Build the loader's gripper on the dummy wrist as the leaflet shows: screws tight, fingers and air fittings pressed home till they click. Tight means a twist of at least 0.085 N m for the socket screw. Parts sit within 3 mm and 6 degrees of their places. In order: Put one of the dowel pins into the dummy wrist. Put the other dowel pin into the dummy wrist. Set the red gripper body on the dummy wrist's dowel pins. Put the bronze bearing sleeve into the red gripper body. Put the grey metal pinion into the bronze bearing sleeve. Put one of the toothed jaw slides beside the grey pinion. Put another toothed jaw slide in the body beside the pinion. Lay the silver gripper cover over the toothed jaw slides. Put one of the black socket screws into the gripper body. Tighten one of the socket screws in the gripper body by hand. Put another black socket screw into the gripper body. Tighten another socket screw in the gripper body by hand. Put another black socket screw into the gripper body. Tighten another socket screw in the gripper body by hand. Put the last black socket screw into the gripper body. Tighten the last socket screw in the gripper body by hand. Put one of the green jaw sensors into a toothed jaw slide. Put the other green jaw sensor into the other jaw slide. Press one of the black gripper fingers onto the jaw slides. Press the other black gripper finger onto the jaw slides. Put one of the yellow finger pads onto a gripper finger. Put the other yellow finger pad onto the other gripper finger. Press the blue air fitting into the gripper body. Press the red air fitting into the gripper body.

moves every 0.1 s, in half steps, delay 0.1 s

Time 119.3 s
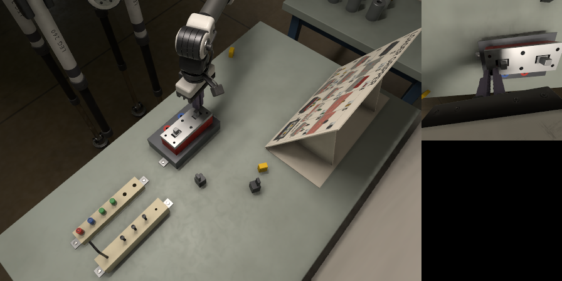C560 R489682387500600500434500425008e511631474

R500502500500612500500
R500502500500596500500e502512499
R500502500500572500500
R500502500500540500500
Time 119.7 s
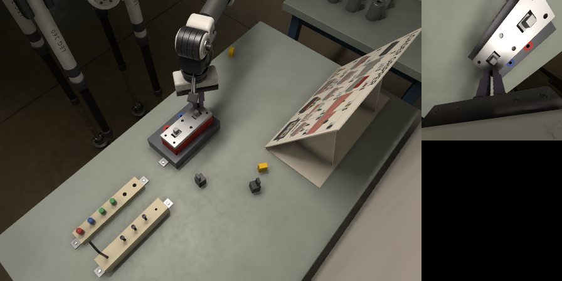C560 R489682387500600500400500491008e511632474

R500502500500516500500
hold
hold
R500502500501498502510
R500502500501498502507
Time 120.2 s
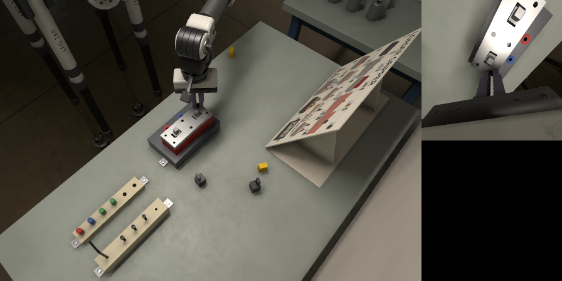C560 R489682387500600500400500499008e511633474

hold
hold
R500500500499496498500
R500500500499476498500
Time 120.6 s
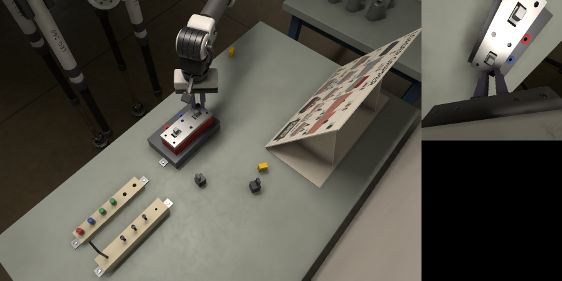C560 R489683387500600500400500498015e511633474

R500500500500450500500
R500500500500420500500
R500500500500398500500
R500500500500388500500
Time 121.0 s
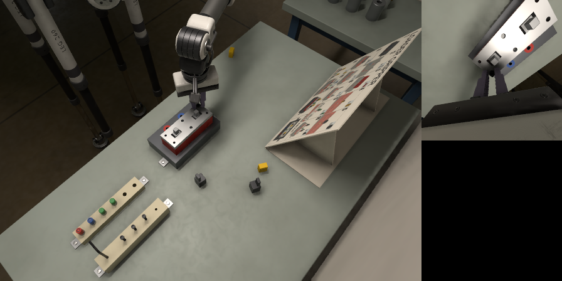C560 R489683387500600500406500467015e511632474

R500500500500386500500
R500500500500386500500e499494498
R500500500500384500500
R500500500500384500500
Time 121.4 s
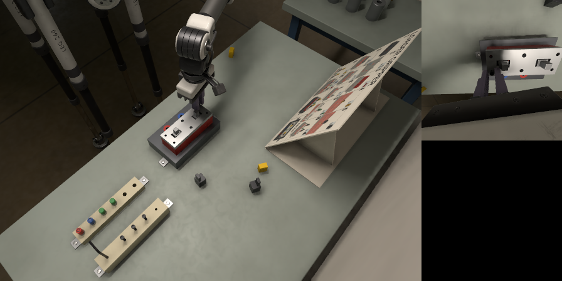C560 R489683387500600500466500406015e511630474

R500500500500384500500
R500500500500386500500e500496500
R500500500500386500500
R500500500500386500500
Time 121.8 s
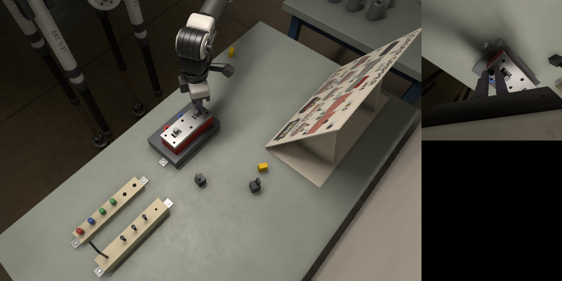C560 R489683387500600500535500406015e511628475

R500502500500384500500
R500500500502384499500
R500500500502386499500
R500500500500386500500
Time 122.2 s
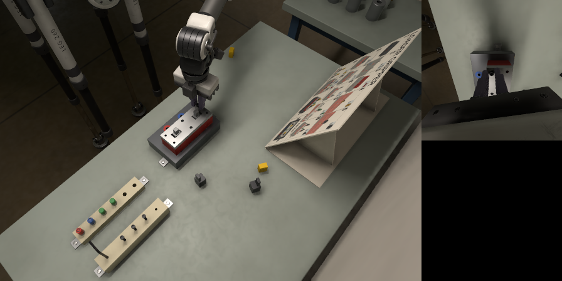C560 R489683387500600500591500460015e510626475

R500500500499386498500
R501500502499384498500
R500500500500384500500
R500500500500384500500
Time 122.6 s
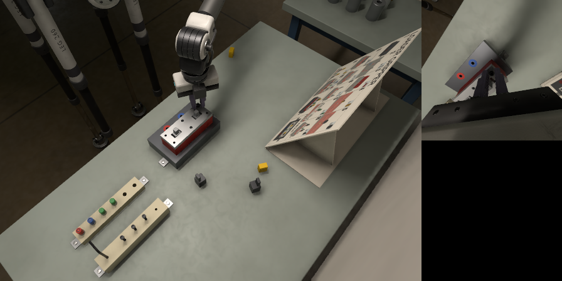C560 R489683387500600500589500546015e510622475

R500500500500386500500
R500500500500386500500e497490499
R500500500500386500500
R500500500502386499500
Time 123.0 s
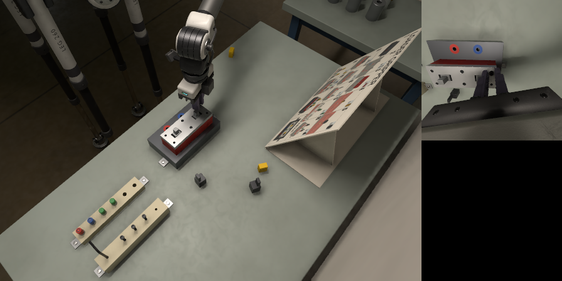C560 R489683387500600500529500596015e510619475

R500500500502388499500
R500500500500404500500
R500500500500428500500
R500500500500460500500
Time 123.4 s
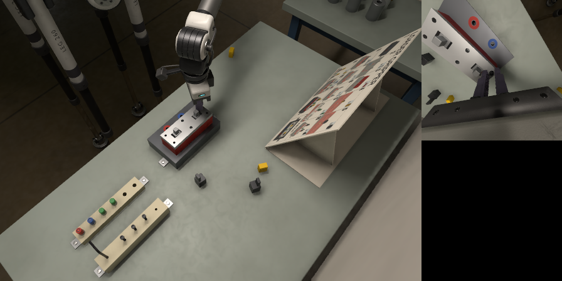C560 R489683387500600500465500594015e509616474

R500500500500484500500
hold
R501500502500500500485
hold
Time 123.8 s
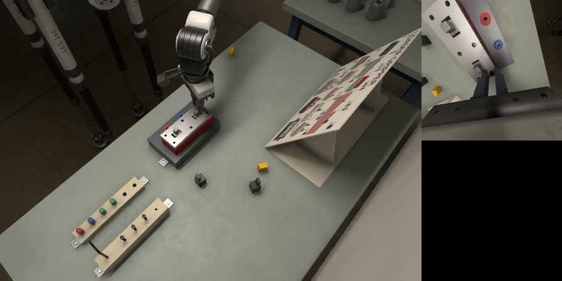C560 R489683387500600500448500585015e509615475

hold
hold
R500500500500504500500
R500500500500524500500
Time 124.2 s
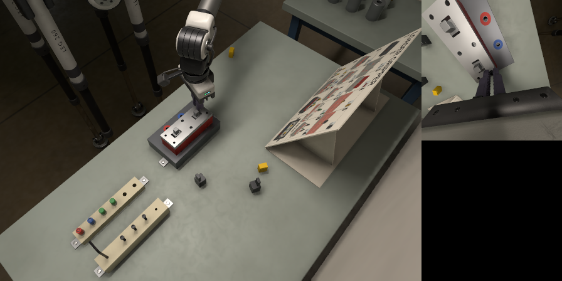C560 R489683387500600500448500586008e509615475

R500500500500550500500e504518502
R498500501500582500500
R498500501500602500500
R498500501500612500500
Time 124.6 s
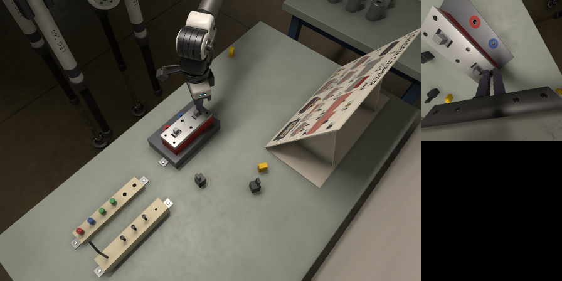C560 R489683387500600500478500597008e509617475

R498500501500614500500
R498500501501616502500
R498500501501616502500e504522502
R498500501501616502500
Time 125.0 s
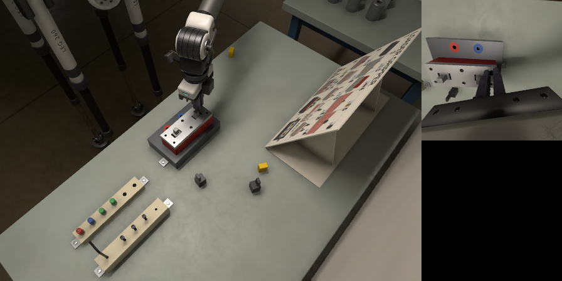C560 R489683387500600500562500579008e510621475

R499500503500616500500
R499500503500616500500
R499500503501616502500
R499500503501614502500e502520499
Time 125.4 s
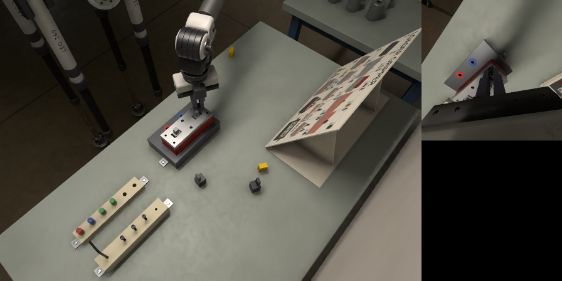C560 R489683387500600499598500520008e510623475

R499500503501614502500
R499500503500616500500
R501500502500616500500
R501500502500616500500
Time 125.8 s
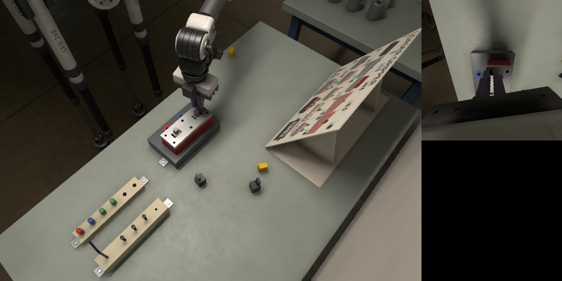C560 R488683387500600499576500435008e510627475

R501500502500614500500
R501500502500614500500e500512500
R501500502500616500500
R501500502500616500500
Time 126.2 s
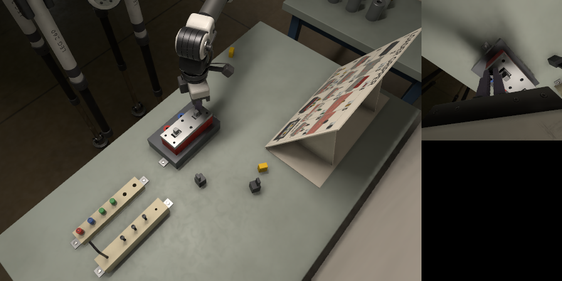C560 R488683387500600499507499400008e511629475

R501500502500616500500
R503500501500614500500
R502500499500614500500
R502500499500616500500e501514494
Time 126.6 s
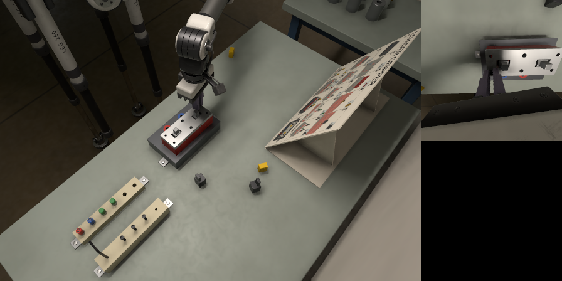C560 R488683387500600500441500419008e511630475

R502498499500612500500
R502498499500596500500
R500498500500572500500
R500498500500542500500
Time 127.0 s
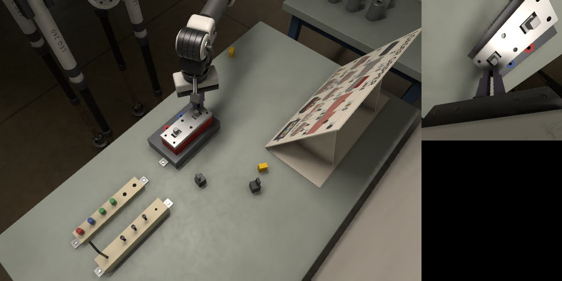C560 R489683387500600500402500482008e511632474

hold
hold
hold
hold
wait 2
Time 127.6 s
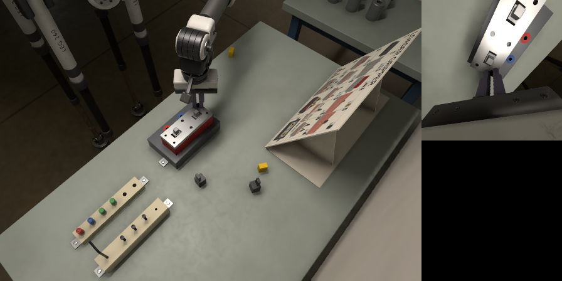C560 R489683387500600501400500500008e511632474

R499496498
hold
hold
R499496498498500501510
R499496498498500501506
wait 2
R500498500
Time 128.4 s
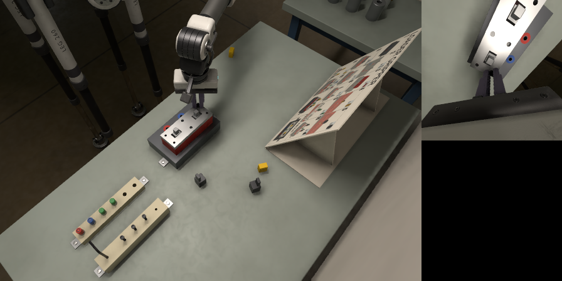C560 R488683387500600500400500500014e511632474

hold
R500502500500488500500
R500500500500464500500
R500500500500434500500
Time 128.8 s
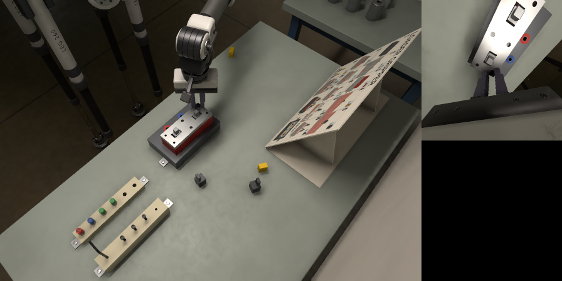C560 R489683387499600500400499497014e511632474

R500500500500408500500
R500500500502392499500e501496497
R500500500502386499500
R500500500500384500500
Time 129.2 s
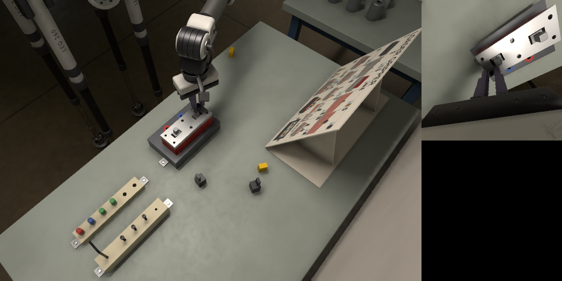C560 R489683387500600500418500443014e511631474

R500500500500384500500
R501500502500386500500
R500500500502386499500
R500500500500386500500
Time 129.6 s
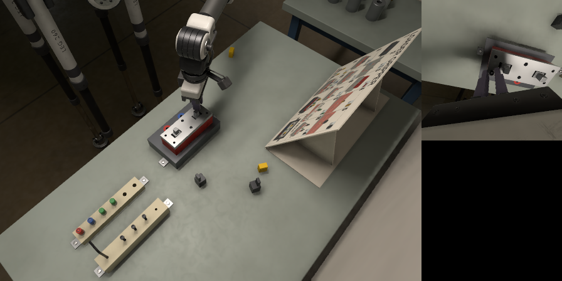C560 R489683387500600500483500401014e511629475

R500500500500384500500e499494503
R500500500500384500500
R500500500502386499500
R500500500502386499500
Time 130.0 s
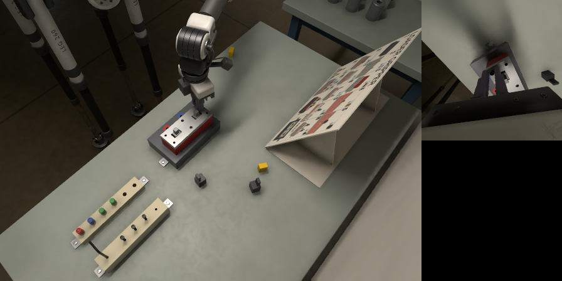C560 R489683387499600500559500419014e510627475

R500500500499386498500
R500500500499384498500
R500500500500384500500e499494503
R500500500500386500500
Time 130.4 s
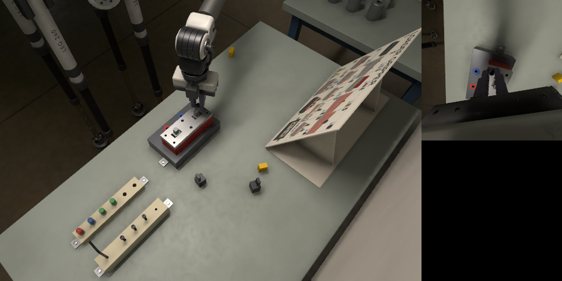C560 R489683387500600500600500496014e510623475

R500500500500386500500
R500498500500386500500
R500498500500384500500
R500500500502384499500
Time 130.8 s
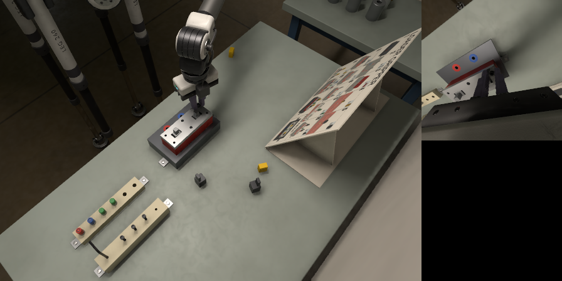C560 R488683387500600500579500561014e510622475

R500500500502384499500
R501500502500386500500e497484502
R500500500499386498500
R500500500500396500500
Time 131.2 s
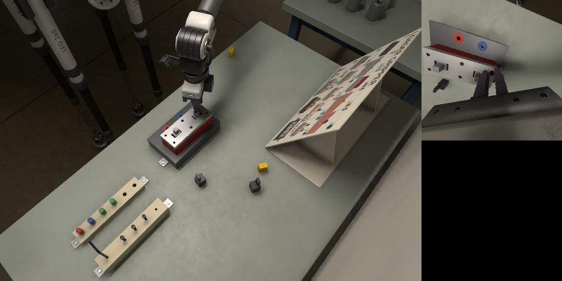C560 R489683387499600500501500600014e509617475

R500500500500414500500
R500500500500444500500
R500500500500474500500
hold
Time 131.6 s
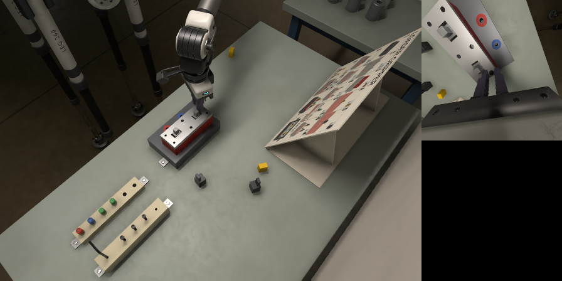C560 R488683387500600500451500587014e509614475

hold
R501500502500500500486
hold
hold
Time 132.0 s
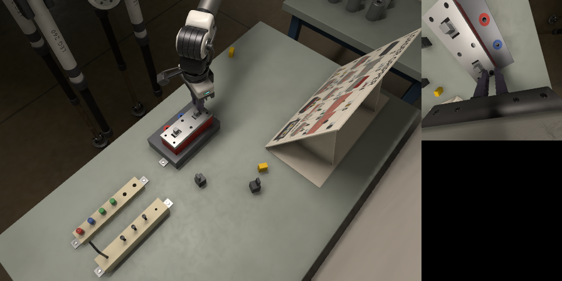C560 R489683387500600500450500587013e509614475

hold
hold
hold
R498500501502514499500e502508496
R498500501502536499500
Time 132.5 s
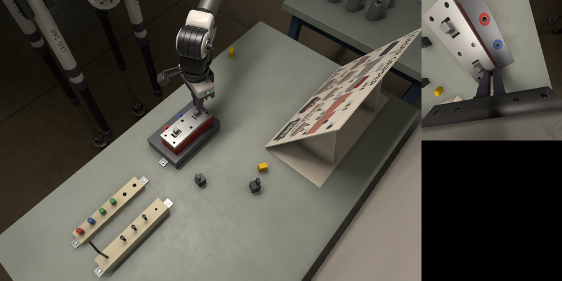C560 R489683387500600499450500587008e509614475

R498500501500566500500
R498500501501592502500
R498500501501610502500
R498500501501616502500
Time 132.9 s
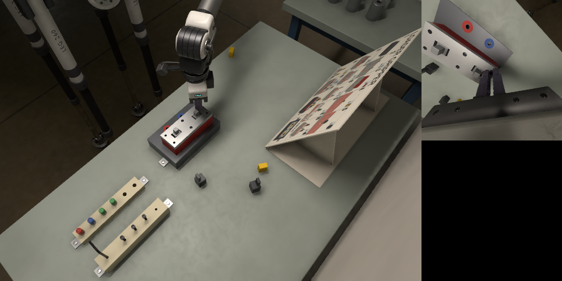C560 R489683387500600500507500600008e509617475

R498500501500616500500e504524502
R498500501501616502500
R498500501501618502500
R498500501501618502500
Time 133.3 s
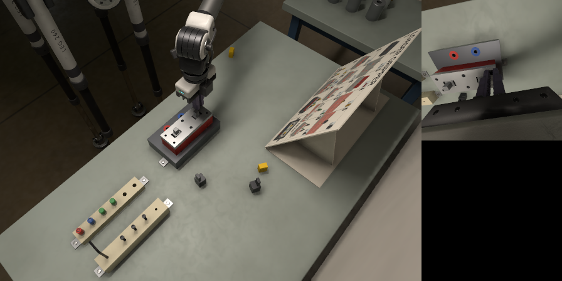C560 R489683387500600500577500564008e510621475

R499500503500616500500
R499500503501616502500e502518503
R499500503501616502500
R499500503501616502500
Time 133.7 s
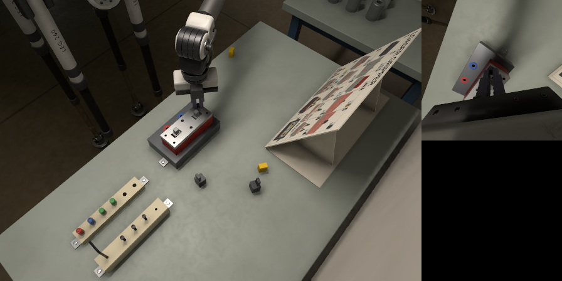C560 R489683387500600500600500499008e510623475

R499500503500616500500
R499500503500618500500
R499500503500618500500e501518502
R501500502501616502500
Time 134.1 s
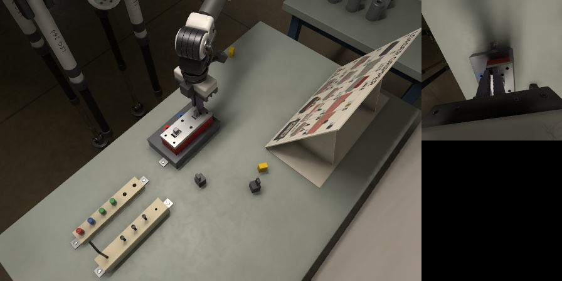C560 R488683387500600499569500428008e510626475

R501500502501616502500
R501500502500616500500
R501500502500616500500
R501500502500616500500e501516497
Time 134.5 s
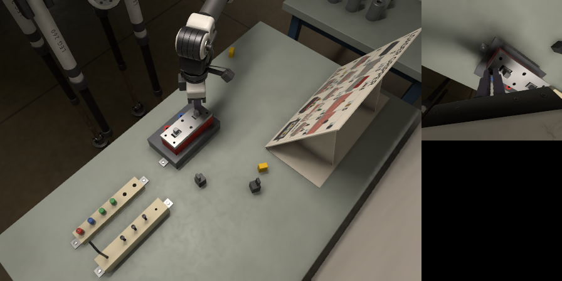C560 R488683387500600500486500401008e511629475

R500500500500616500500
R500500500500616500500
R500500500500614500500
R500500500500614500500e501514502
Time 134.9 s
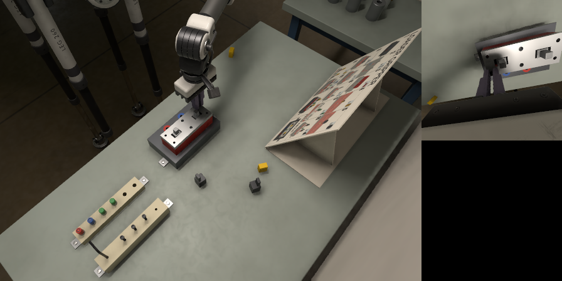C560 R489683387500600500425500434008e511631474

R500500500500604500500
R500500500500586500500
R500500500500558500500
hold
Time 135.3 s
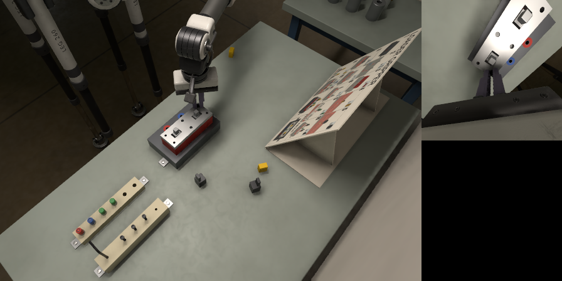C560 R489683387500600500400500497008e511633474

hold
R499500498500500500500
hold
R499500498500500500510
R499500498500500500507
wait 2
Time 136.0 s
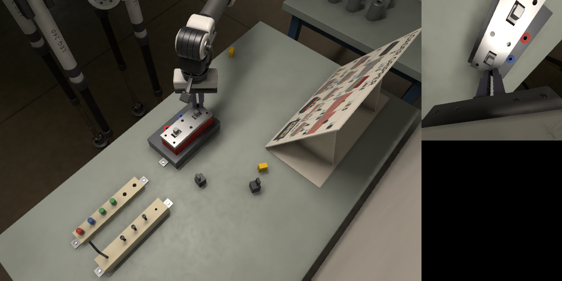C560 R489683387500600500400500501008e511633474

hold
hold
R501500502500496500500
R501500502500476500500
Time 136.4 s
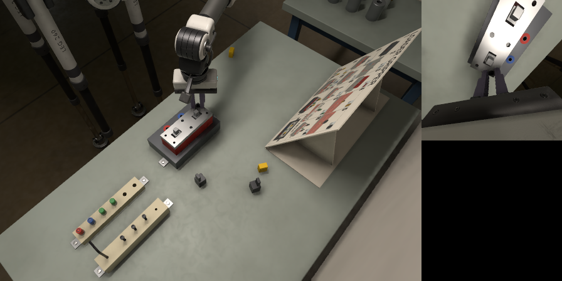C560 R489683387500600500400500500015e511633474

R500500500500450500500
R500500500500420500500
R500500500500398500500
R500500500500388500500
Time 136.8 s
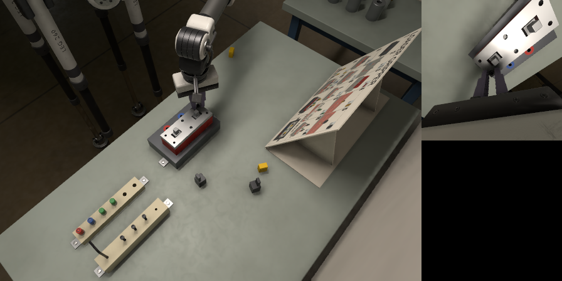C560 R489683387500600500408500461015e511632474

R500500500500386500500
R500500500500384500500e499494498
R500500500500384500500
R500500500500386500500
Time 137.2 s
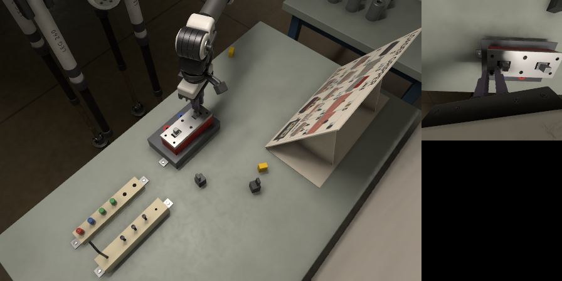C560 R488683387500600500473500404015e511630474

R500498500500386500500
R500500500500384500500e499490498
R500500500500384500500
R500500500500386500500
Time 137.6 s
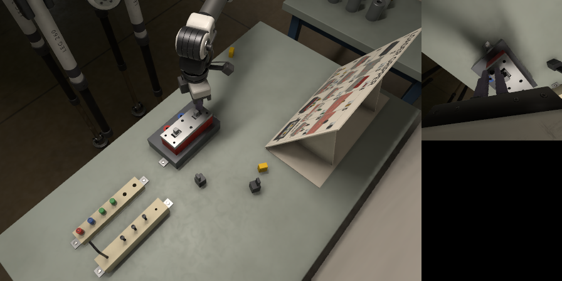C560 R488683387500600500551500414015e511627475

R500500500502386499500
R500500500502386499500e500490500
R500500500500384500500
R500500500499384498500
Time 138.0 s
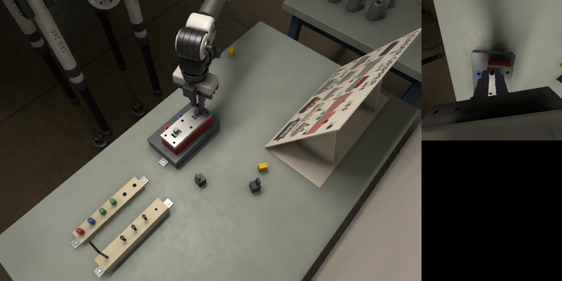C560 R488683387500600500594500466015e510625474

R501500502499384498500
R500500500500386500500
R500500500500386500500e499490503
R500498500500386500500
